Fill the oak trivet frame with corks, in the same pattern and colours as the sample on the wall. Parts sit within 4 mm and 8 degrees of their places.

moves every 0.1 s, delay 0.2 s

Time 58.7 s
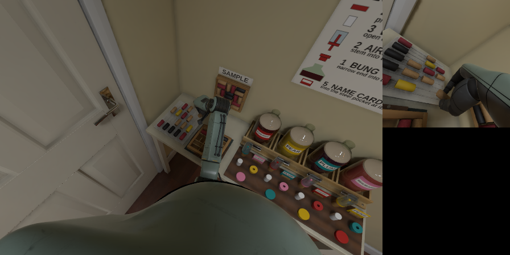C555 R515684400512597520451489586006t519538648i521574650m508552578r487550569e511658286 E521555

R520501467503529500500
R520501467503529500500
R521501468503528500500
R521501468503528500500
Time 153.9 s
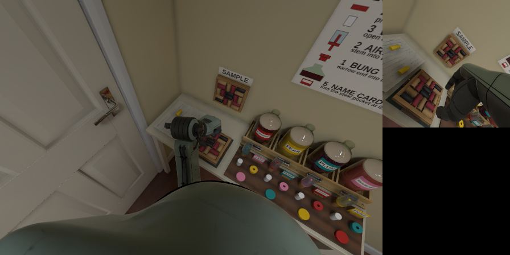C555 R517658347518598497555492583034t519520649i520592650m508553589r487548580e501665263 E521555

hold
hold
hold
hold
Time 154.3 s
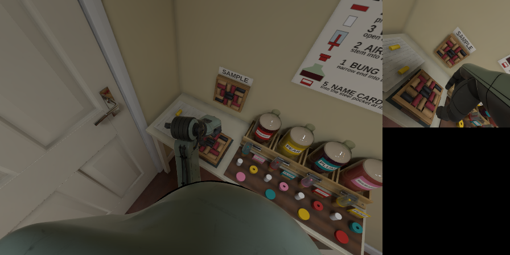C555 R517658347518598497556493583034t519520649i520592650m508553589r487548580e501665263 E521555

hold
hold
hold
hold
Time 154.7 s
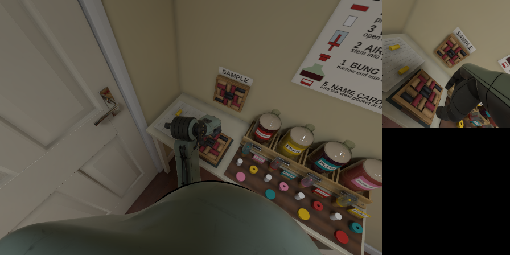C555 R517658347518598497556493583034t519520649i520592650m508553589r487548580e501665263 E521555

done
